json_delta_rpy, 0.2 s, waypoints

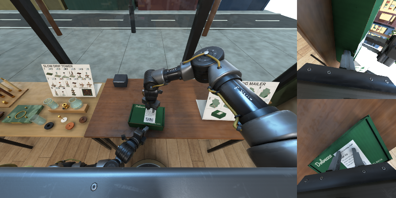R 503 -16 89, 4 -1 -100, -54 -84 -1, 34. L 376 13 58, 76 -49 -44, 41 -16 90, 0. Base. Head 0 52. Camera 126 0 696, 62 0 -79, 0 -100 0

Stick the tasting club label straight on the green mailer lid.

{"right": {"position": {"x": -31.8, "y": 4.2, "z": -5.0}, "rotation": {"roll": 0.1, "pitch": 0.2, "yaw": 0.0}}, "left": {"position": {"x": 0.2, "y": -0.1, "z": 0.5}, "rotation": {"roll": 0.0, "pitch": -0.1, "yaw": 0.0}}}
